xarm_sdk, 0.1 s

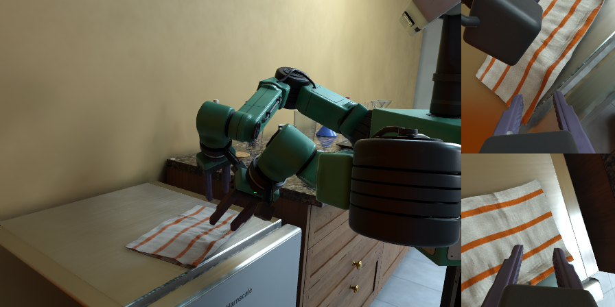R 417 -287 96, -9 -53 -84, -87 -37 32, 36. L 415 -121 87, 39 -50 -77, -92 -15 -36, 36. Camera 498 581 387, -12 -97 -22, -99 12 4
right.set_servo_cartesian([416.9, -287.1, 95.6, 159.2, -25.5, -57.8])
right.set_gripper_position(380)
left.set_servo_cartesian([414.9, -121.4, 87.4, -154.8, -31.4, -94.2])
left.set_gripper_position(382)

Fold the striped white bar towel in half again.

right.set_servo_cartesian([435.7, -286.6, 102.3, 163.0, -22.2, -53.3])
left.set_servo_cartesian([405.5, -132.2, 91.0, -159.7, -32.2, -82.9])
